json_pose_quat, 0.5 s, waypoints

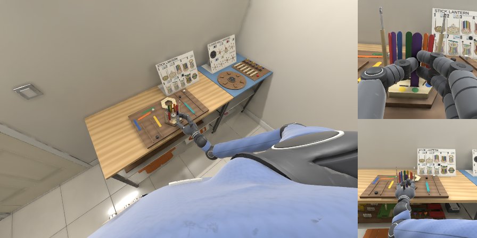R 655 -227 106, 96 27 -1, 27 -96 0, 0, tips 0 -10 177, 15 8 178, -15 9 178. Base. Head -20 55. Camera 122 -32 895, 54 -19 -82, -34 -94 0
{"arm": {"position": [0.655, -0.227, 0.106], "rotation": [0.093, -0.703, -0.097, -0.698], "gripper": 0.000, "thumb": [0.000, -0.010, 0.177], "index": [0.015, 0.008, 0.178], "middle": [-0.015, 0.009, 0.178]}, "base": [0.000, 0.000, 0.000], "head": [-0.346, 0.962]}

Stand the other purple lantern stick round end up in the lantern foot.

{"arm": {"position": [0.654, -0.227, 0.098], "thumb": [0.000, -0.002, 0.173], "index": [0.015, 0.003, 0.176], "middle": [-0.015, 0.003, 0.175]}, "head": [-0.344, 0.961]}
